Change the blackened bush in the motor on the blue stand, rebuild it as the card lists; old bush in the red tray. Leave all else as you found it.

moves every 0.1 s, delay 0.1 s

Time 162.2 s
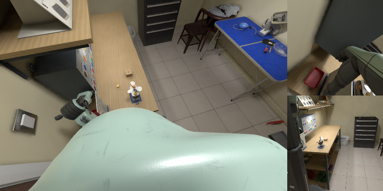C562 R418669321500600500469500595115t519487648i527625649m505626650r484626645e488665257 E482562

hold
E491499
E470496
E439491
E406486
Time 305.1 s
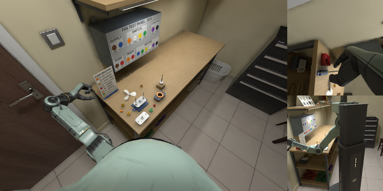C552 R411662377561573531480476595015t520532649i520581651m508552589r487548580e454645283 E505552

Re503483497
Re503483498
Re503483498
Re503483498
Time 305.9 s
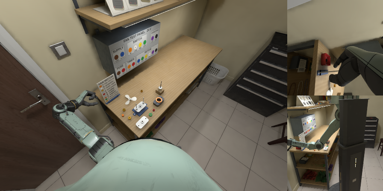C552 R411680377561573531480476595015t520532649i520581651m508552589r487548580e456647282 E505552

Re501480500
Re500480500
Re500479500
Re499478501
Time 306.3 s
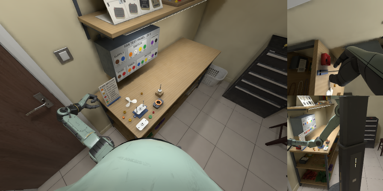C552 R411690377561573531480476595015t520532649i520581651m508552589r487548580e456647282 E505552

Re499478501
Re498478502
Re498477502
Re497476502
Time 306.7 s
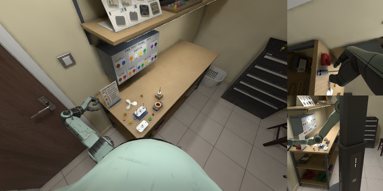C552 R411699377561573531480476595015t520532649i520581651m508552589r487548580e455646282 E505552

R500499500e496476503
Re496479503
Re497483503
Re497485502
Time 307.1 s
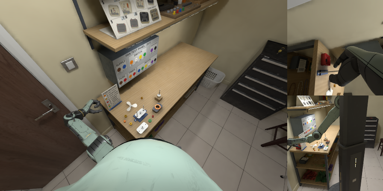C552 R411707377561573531480476595015t520532649i520581651m508552589r487548580e453645284 E505552

Re497486502
Re497488502
Re497490502
Re498491502
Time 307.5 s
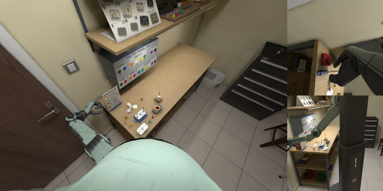C552 R411712377561573531480476595015t520532649i520581651m508552589r487548580e452644285 E505552

R500499500
Re499496501
hold
hold
